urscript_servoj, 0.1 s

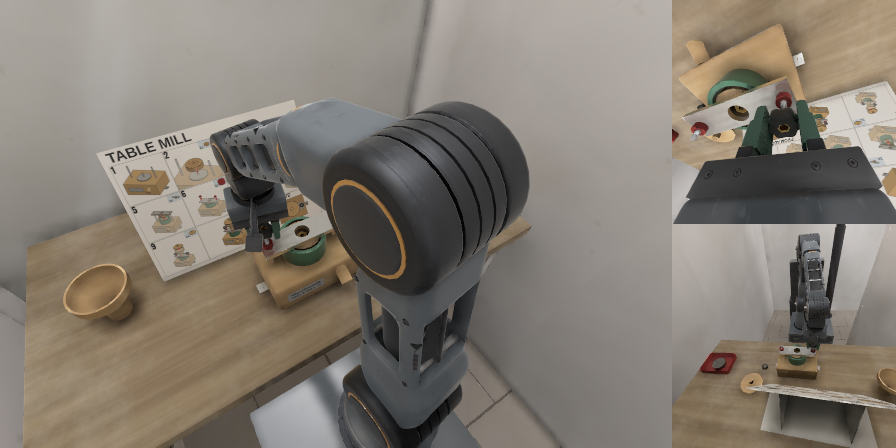R joints -8 2 119 0 58 -161, 413 47 181, 1 0 -100, 19 98 0, 31. Torso joints 488. Base. Camera 7 127 662, 56 -33 -76, -51 -86 0
servoj([-0.1309, 0.0405, 2.0772, 0.0011, 1.0184, -2.8173])
rq_move(170)
set_torso([0.488])
set_base([0.000, 0.000, 0.0000])

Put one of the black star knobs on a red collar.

servoj([-0.1311, 0.0505, 2.0862, 0.0011, 0.9995, -2.8171])
rq_move(252)
set_base([0.000, 0.000, -0.0006])
